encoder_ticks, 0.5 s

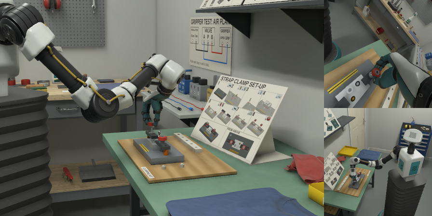R joints 28 25 89 61 -104 -63, 490 -284 114, 0 0 -100, 25 97 0, 24, tips 15 29 124, 24 67 125, 6 67 125, -10 43 56, -22 42 50. Torso joints 437. Base. Camera -741 -1287 481, 77 60 -19, 61 -79 0
2372,2331,3059,2747,866,1332,24,15,29,124,24,67,125,6,67,125,-10,43,56,-22,42,50,437,0,0,2048

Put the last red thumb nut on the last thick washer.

2367,2327,3052,2741,873,1322,9,17,40,122,22,61,124,6,61,123,-10,42,56,-22,42,50,437,0,0,2048
